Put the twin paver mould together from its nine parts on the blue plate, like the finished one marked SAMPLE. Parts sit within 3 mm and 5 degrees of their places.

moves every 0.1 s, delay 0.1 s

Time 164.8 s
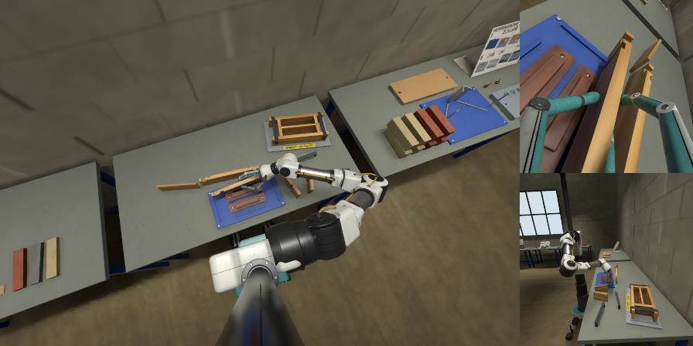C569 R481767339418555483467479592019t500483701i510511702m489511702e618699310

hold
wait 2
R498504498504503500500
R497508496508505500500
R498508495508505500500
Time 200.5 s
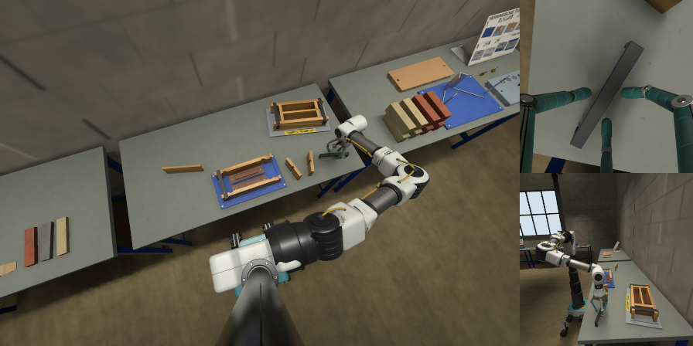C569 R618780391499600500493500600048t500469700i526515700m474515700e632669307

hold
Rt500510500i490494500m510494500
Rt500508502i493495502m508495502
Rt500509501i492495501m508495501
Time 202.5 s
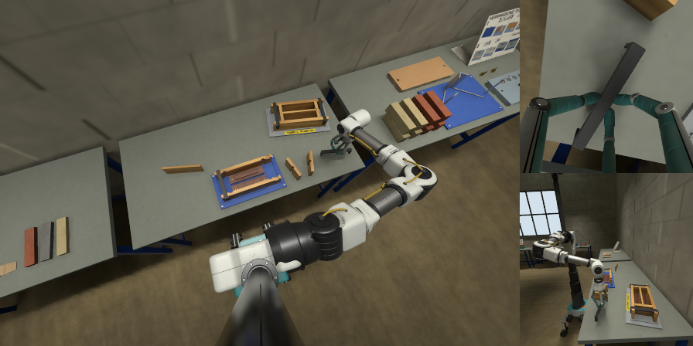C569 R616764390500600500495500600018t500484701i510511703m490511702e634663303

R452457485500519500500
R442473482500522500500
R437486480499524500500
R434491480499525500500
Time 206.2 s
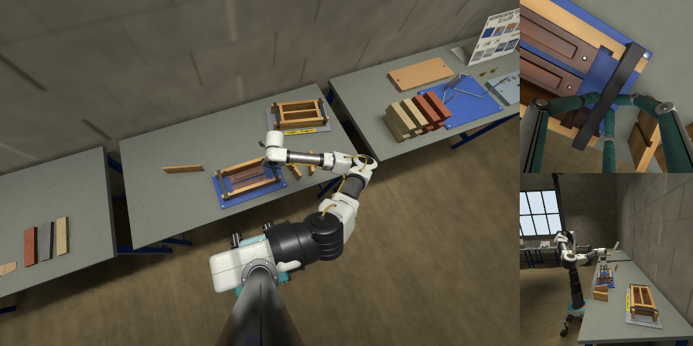C569 R524766364503600504594496533018t500484701i510511703m490511702e607692327

R499506498
R499505498
hold
hold
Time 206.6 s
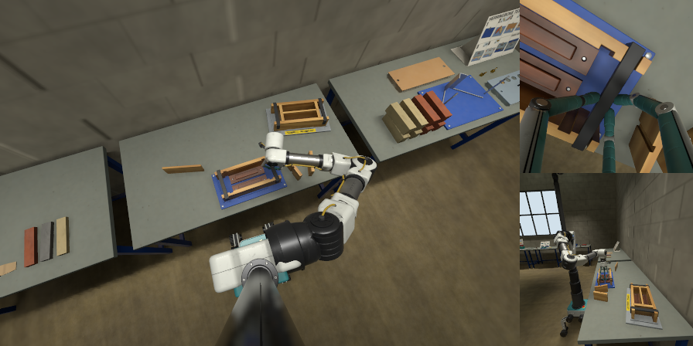C569 R524768364503600504594496533018t500484701i510511703m490511702e606693327

hold
Rt500492499i510506500m490506500
Rt500494498i509505500m491505500
Rt500495497i509505499m491505499
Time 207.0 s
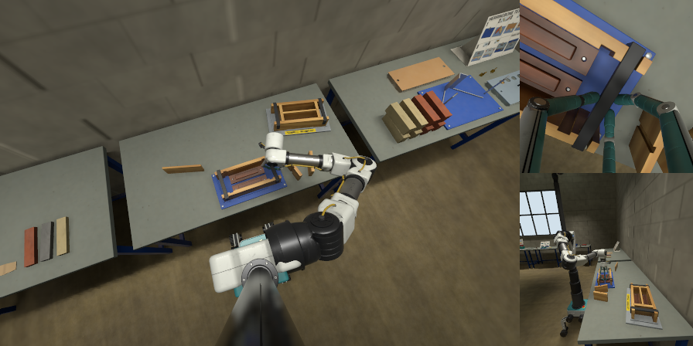C569 R524769364503600504594496533031t500479700i517515703m483515702e606693327

R500500499t500490499i509504499m490504499
Rt500489501i509502499m490503499
R500500499t500492501i509502498m491501499
Rt500498501
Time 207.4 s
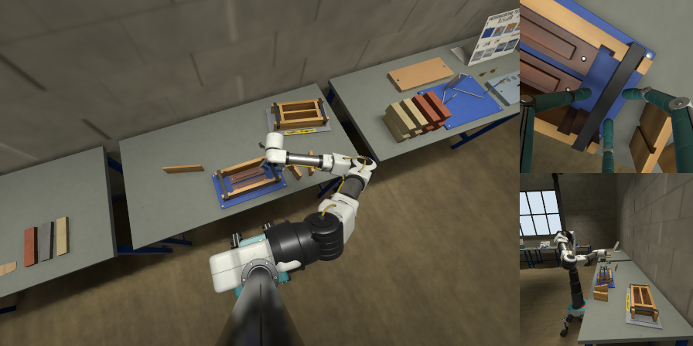C569 R524769364503600504594496533053t500468700i527518701m471519701e607693327

Rt500501500i503500499
Rm499500499
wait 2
R499487499t500502500i495497500m504497500
R501474499
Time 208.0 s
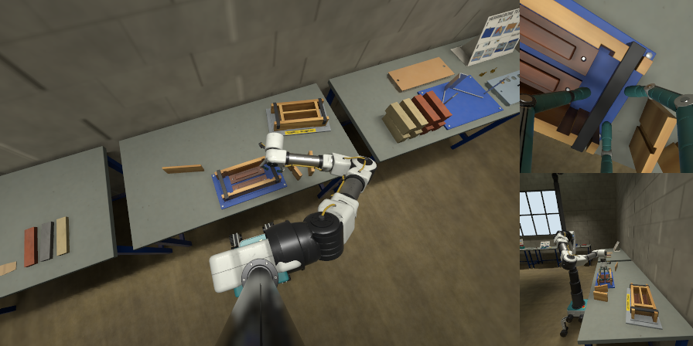C569 R524769364503600504594496533055t500469700i530518700m469518699e607693327

R511462502500502500500m504497500e514478501
R525458505500504500500t500504499i496497498m504498499
R543468509499507500500t500501500i500499500m501499500
R556481512499509501500t500499500i501500500
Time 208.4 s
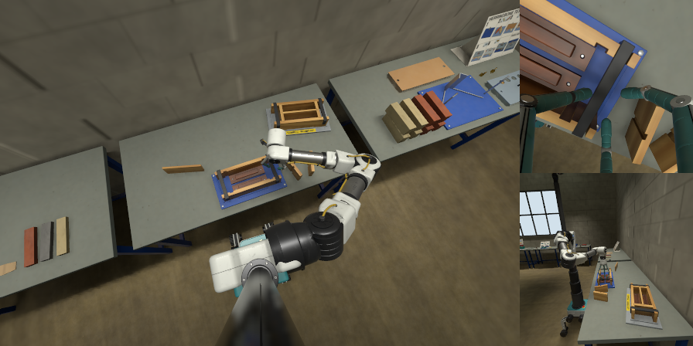C569 R529758365503600504595496531043t500472699i524514699m475514699e612686326

R565493514499511501500
R568498515499512501500
R569500515499512501500
R569499516499511501500
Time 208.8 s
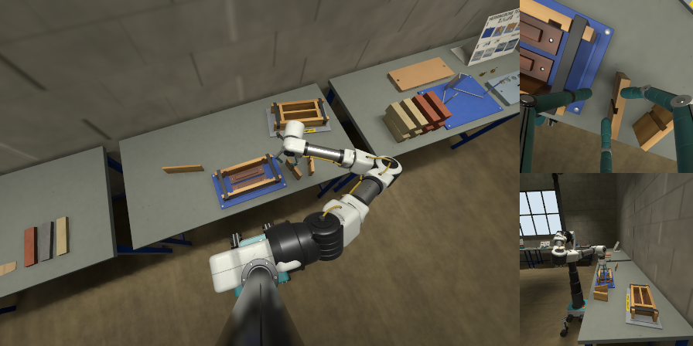C569 R548756370502600502598498519046t500470699i525514700m474514699e625677316

R569500515499511502500
R568499515499511502500
R562499513500510501500
R552499511500509501500
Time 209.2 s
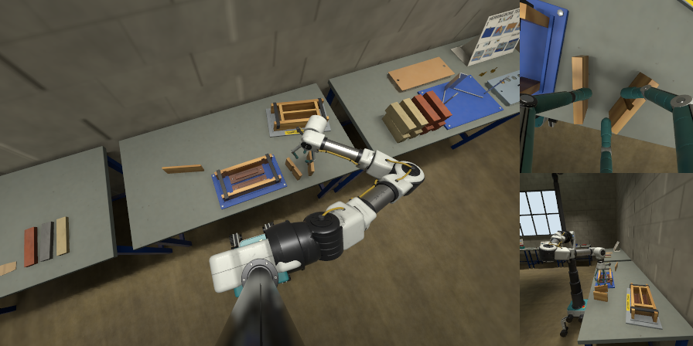C569 R570756375500600501600500507046t500470699i526515700m474514699e632668307

R535499507
hold
hold
hold
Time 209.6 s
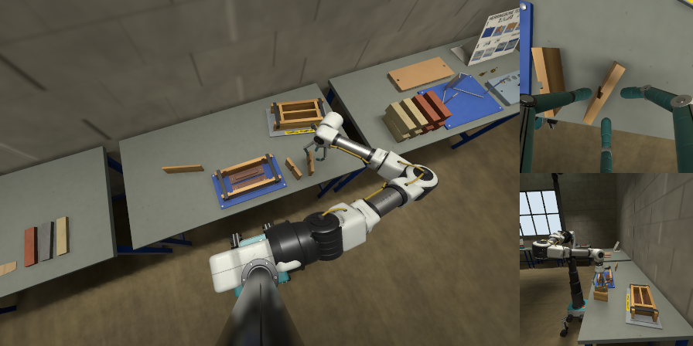C569 R581756377499600500600501501046t500470699i526515700m474514699e634664304

hold
R499508499
R499517499500501499500
R499528498
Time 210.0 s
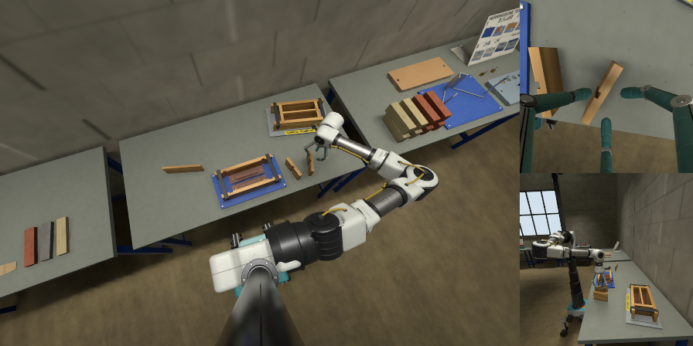C569 R581758377500600501600500501046t500470699i526515700m474514699e634665304

R499532499
R499532498
R499527498e496508504
R499518498
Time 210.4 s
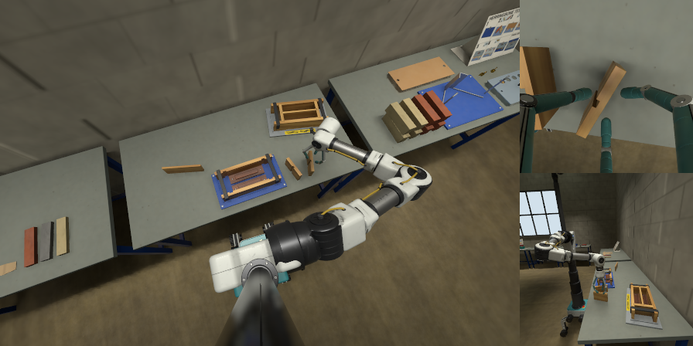C569 R581769377500600500600500500046t500470699i526515700m474514699e633669306

hold
hold
hold
hold
Rt500510501i490494500m510495500
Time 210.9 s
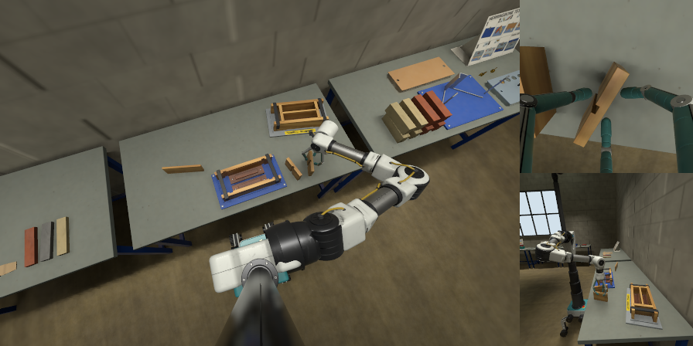C569 R581771377500600500600500500046t500470699i526515700m474514699e632670306

Rt500507502i492496502m507496502
Rt500508501i492496501m508496501
Rt500510500i491495500m509495500
Rt500511499i489494499m511494499
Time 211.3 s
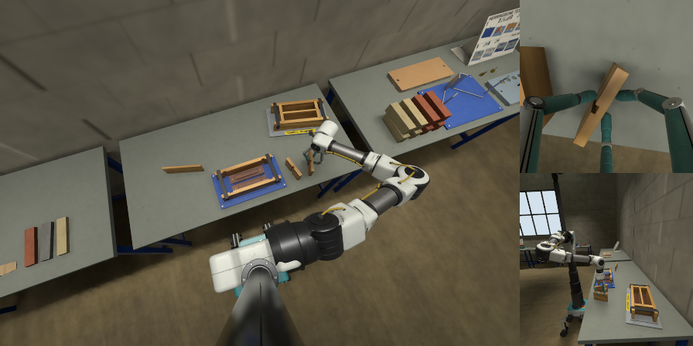C569 R581771377500600500600500500026t500480701i516510701m483510701e632670306

R499499499t500512499i490493499m510493499
Rt500514497i490490497m509491498
Rt500517495i492490497m508489497
Rt500518494i494491498m506490498
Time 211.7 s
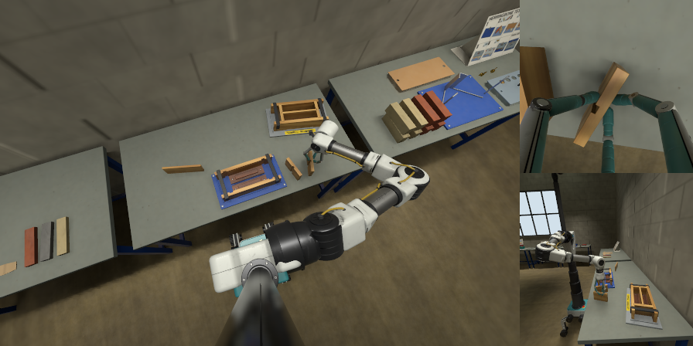C569 R581771377500600500600500500015t500483702i509509701m491509701e632670306

Ri496491498m504490498
Rt500518494i497491498m503490498
hold
hold
R499486499
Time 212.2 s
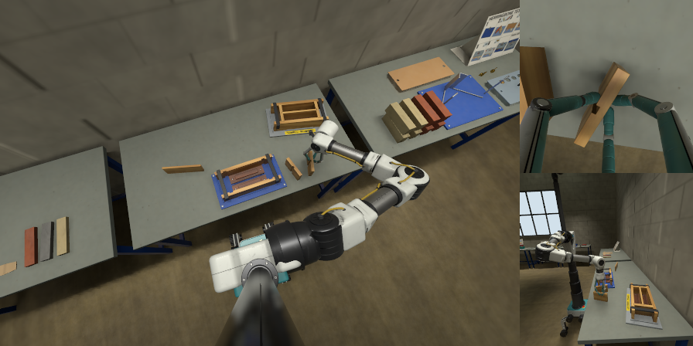C569 R581771377500600500600500500015t500484702i509509702m491509702e632670306

R499471499
R497451499500499500500
R492438497500499501500
R479437495499496503500
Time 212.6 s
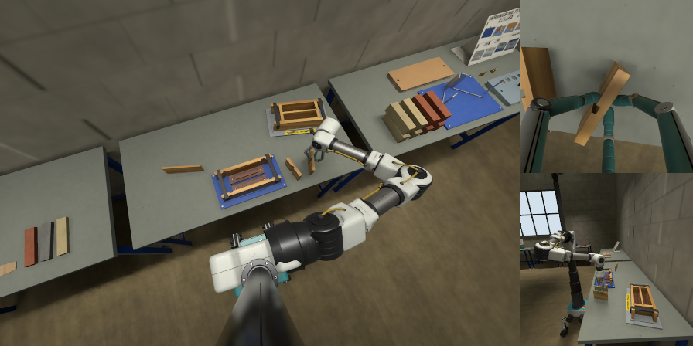C569 R581762377500600501600500501015t500484702i508510702m491509702e634666305

R464443493499494506500
R448459490498491509500
R437474488498490510500
R431486486497489511500
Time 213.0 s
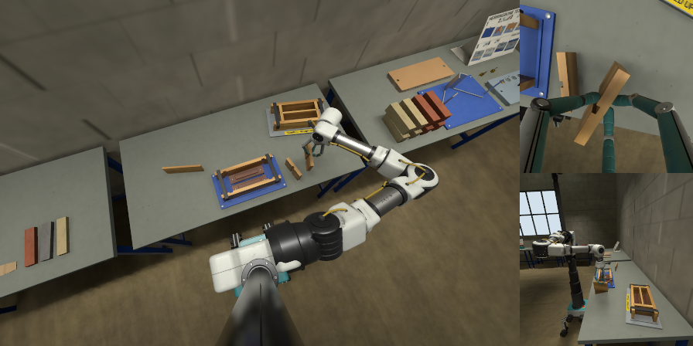C569 R569746376494600500600506507015t500484702i508510702m491509702e633665307

R428491486497488512500
R427494486496488512500e481519524
R427495486496488512500e479518525
R428496486496488512500
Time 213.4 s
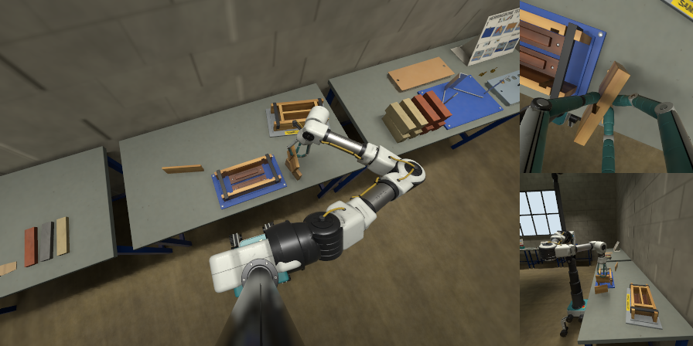C569 R546743371482598495596519519015t500484702i508510702m491509702e627671315

R431498488496489512500
R442504489496491510500
R457509492497493507500
R474509494
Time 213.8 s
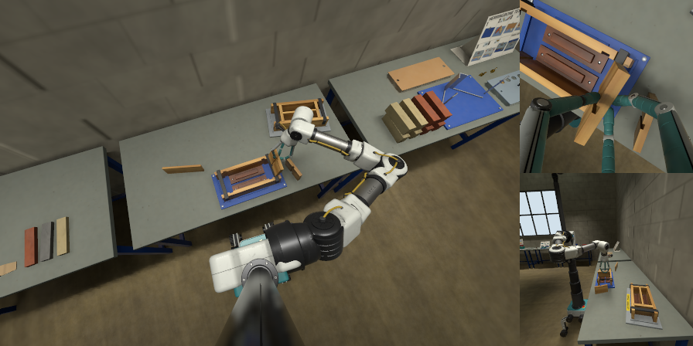C569 R525744367471595488590531529015t500484702i508510702m491509702e619678322

R488505496499498502500
hold
R499499498500500501500
hold
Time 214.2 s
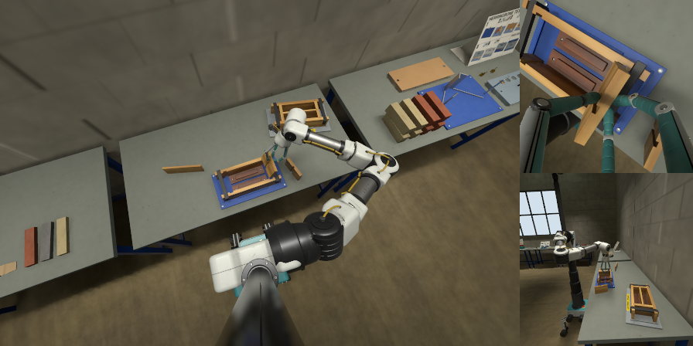C569 R521746366470594486589534531015t500484702i508510702m491509702e618680323

hold
R499502499499499499500
R498505499497498498500
R498506499
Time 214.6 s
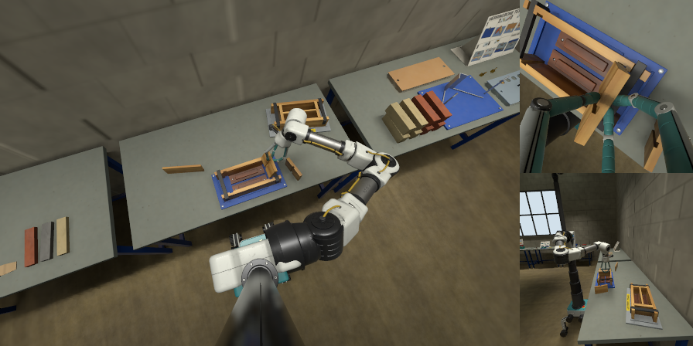C569 R521746366469594485589534531015t500484702i508510702m491509702e617680324

hold
hold
hold
hold
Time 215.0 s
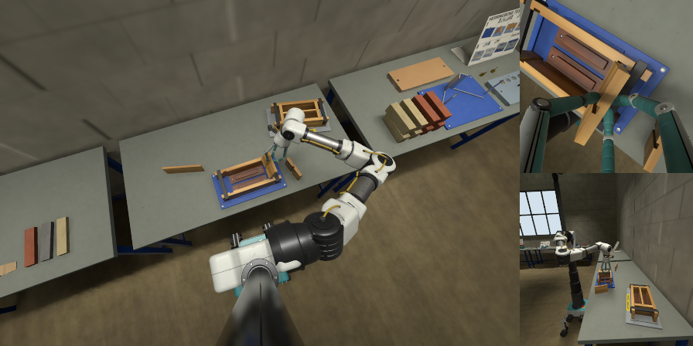C569 R521748366471594483589533532015t500484702i508510702m491509702e616681324

R499498499
hold
R499500500500499499500
R499503500
R499503501
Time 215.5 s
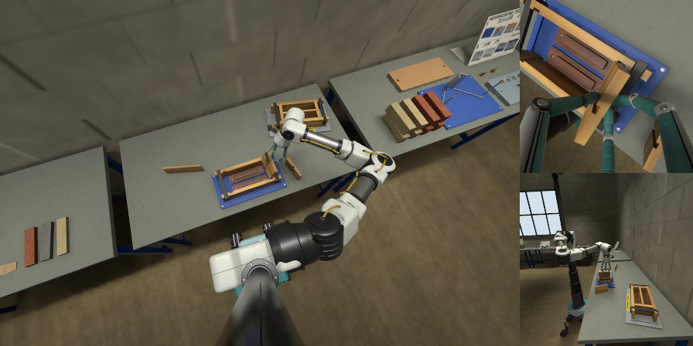C569 R521748367472594482589533532015t500484702i508510702m491509702e615681325

R499502501
R499501501
R499500501
R499500499502500500500
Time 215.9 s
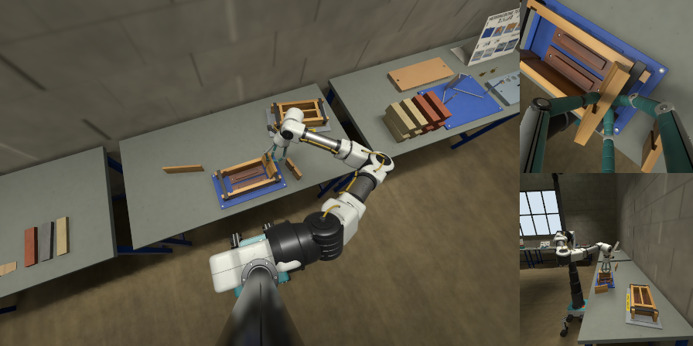C569 R521749367472594482589533532015t500484702i508510702m491509702e615682325

R500500498503500501500
R502500497503501501500
R503500497
hold
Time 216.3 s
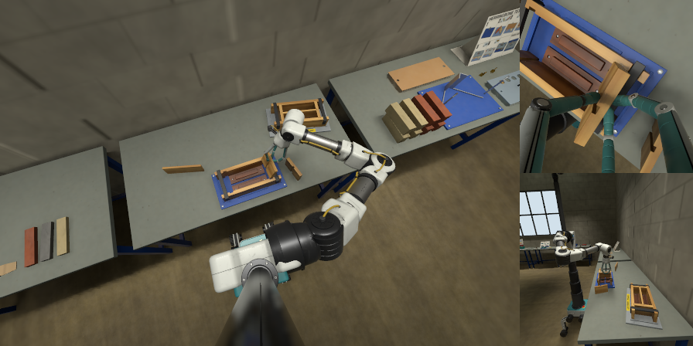C569 R521750367471595485589532533015t500484702i508510702m491509702e616681324

R501499498501500499500
R496497497503500494500
R490496494505500488500
R485496493506500483500
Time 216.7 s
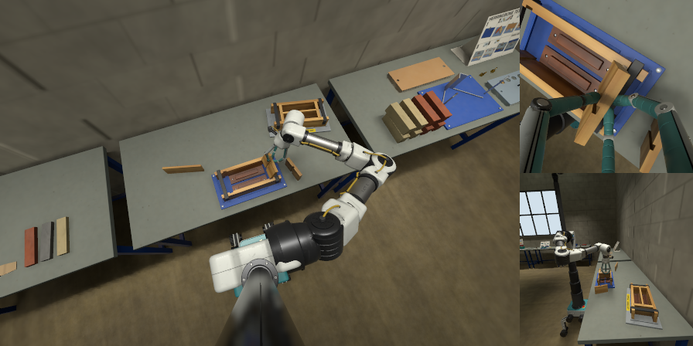C569 R521750367475596487590528533015t500484702i508510702m491510702e615682325

R481497492507500481500
R480498493508500480500
R481499492507500481500
R486502494506500486500
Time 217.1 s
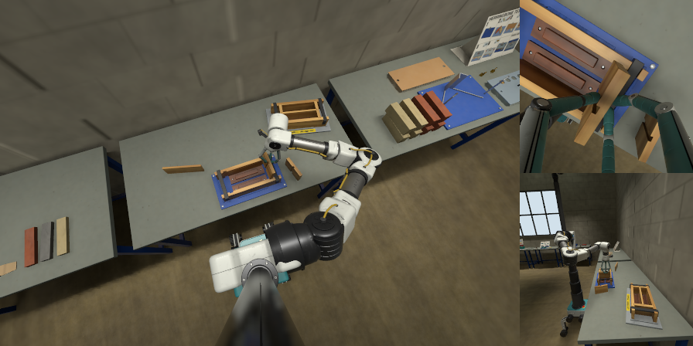C569 R517750365496600494594506535015t500484702i508510702m491510702e603686333

R492504496
R497504497502500496500
hold
hold
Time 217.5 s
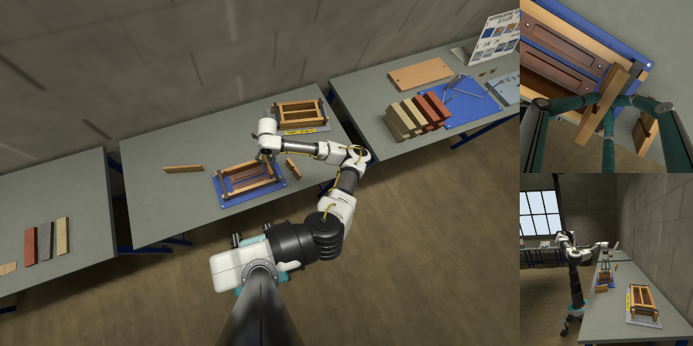C569 R516751365503600498594498535015t500484702i508510702m491510702e599688336

R499499499
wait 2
R499502499
R499507499
R499514498
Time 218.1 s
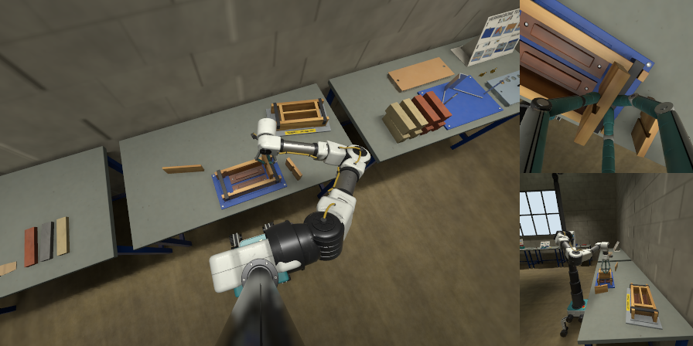C569 R516752365503600498594498535015t500484702i508510702m491510702e599688335

R499519498
R500522498e503505496
R500523498
R500521499500500499500
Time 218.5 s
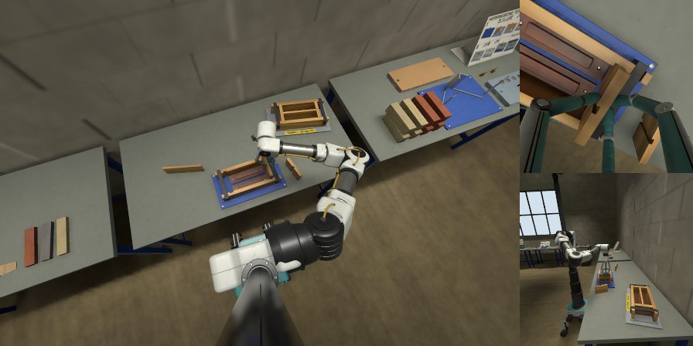C569 R516758364503600497594498535015t500484702i508510702m491510702e599690334

R500519499501500498500
R499514499
R499511499
R500510499
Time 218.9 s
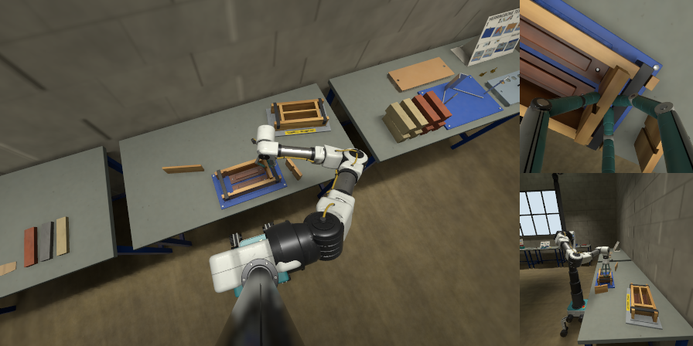C569 R516764365505600498594496535015t500484702i508510702m491509702e598692334

R500509499500500501500
R500508499
R500507499500500502500
hold
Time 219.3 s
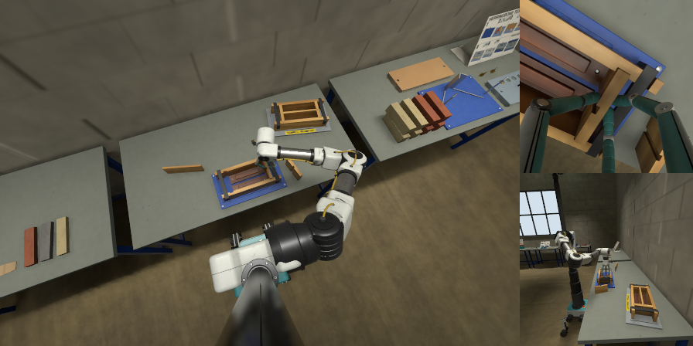C569 R516767365504600498594497535015t500484702i508509702m491509702e599693333

hold
hold
hold
Rt500492499i509505500m490505500
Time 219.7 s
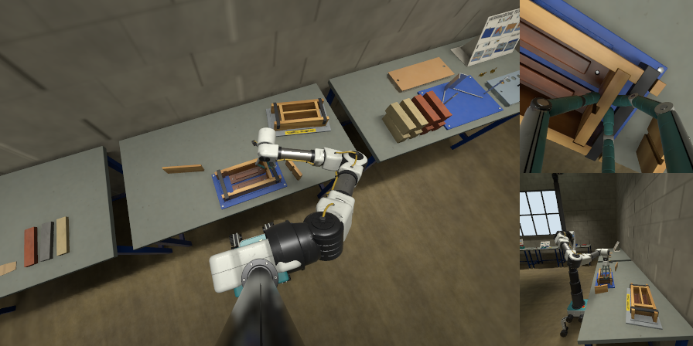C569 R516768365503600498594498535015t500484702i508510702m491509702e599693333

Rt500495498i507504499m491505500
Rt500495498i507504499m491505500
Rt500491500i509507500m492508501
Rt500493501i511509501m493509501
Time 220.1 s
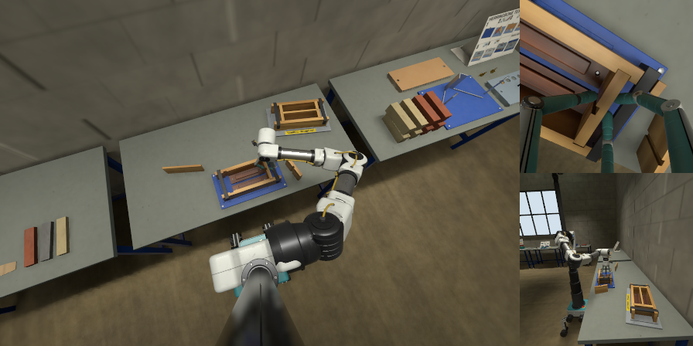C569 R516768365503600498594498535029t500476700i515512700m483512701e599693333

Ri511511503m495509502
R501499499
hold
Rt500501501i491498501m506497501
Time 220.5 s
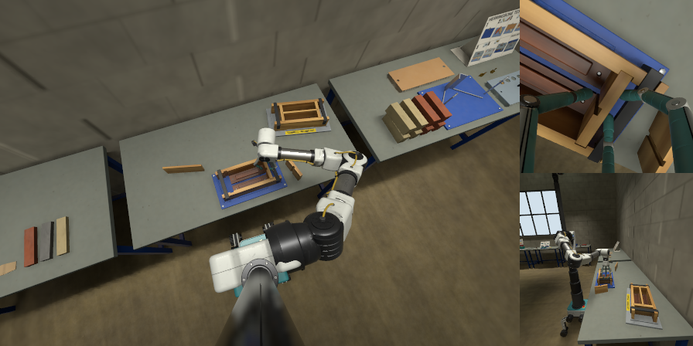C569 R516768365503600498594498535040t500472701i522516702m481515702e600693333

Ri489499501m510495500
Ri488500500m511495499
Ri490502499m509496498
Ri495505498m500499499
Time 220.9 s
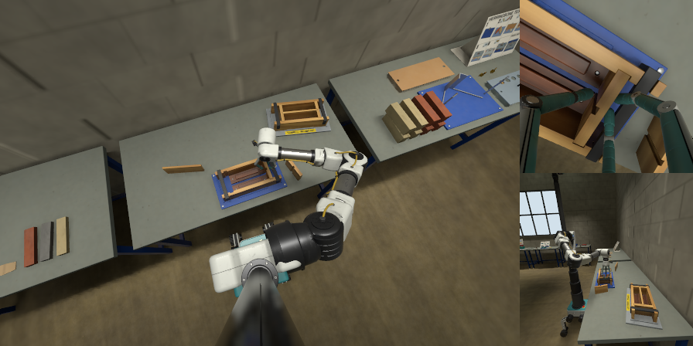C569 R516768365503600498594498535024t500472702i510511702m492510702e599693333

Ri501508498m493501499
R499497498i504506499m493502500
R500486499i502501501m500500501
R502473500500500500500t500499500i500499502m505499500
